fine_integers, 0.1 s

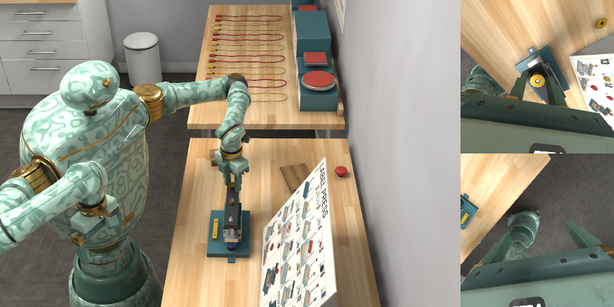R 359 -278 1143, 0 0 -100, 0 -100 0, 110. L 390 257 957, 1 1 -100, 97 -24 0, 38. Base. Camera 1171 -887 2147, -45 65 -61, 84 55 -3
35943,-27758,114285,31415,4,-15,11000,39050,25651,95679,-24698,-19356,-157,3804,0,0,0

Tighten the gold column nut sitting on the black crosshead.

35934,-27756,114294,31417,3,-7,11000,39065,25673,95751,-19540,-24597,-137,3804,-3,-9,2
